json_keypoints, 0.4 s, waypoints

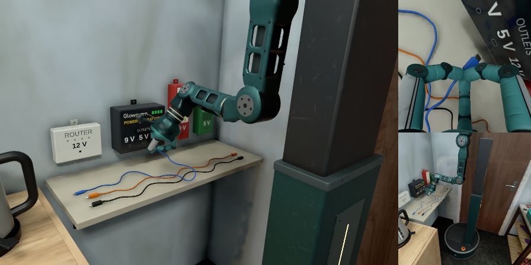R 455 78 87, 58 4 -81, 40 -88 25, 0, tips 0 -9 137, 5 3 135, -8 5 137. Base. Camera -363 542 433, 75 -60 -29, -62 -79 5
{"arm": {"points": [385.5, 73.7, 184.4, 451.2, 86.8, 84.3, 459.2, 69.2, 89.3], "thumb": [0.0, -8.9, 136.8], "index": [5.3, 3.1, 135.2], "middle": [-8.4, 4.8, 137.1]}, "base": [0.0, 0.0, 0.000]}

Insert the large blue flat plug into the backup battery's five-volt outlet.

{"arm": {"points": [405.9, 73.0, 183.7, 474.4, 87.6, 85.7, 482.5, 68.5, 90.9], "thumb": [0.0, 5.2, 125.8], "index": [-9.7, -5.9, 121.2], "middle": [8.6, -5.2, 121.0]}}
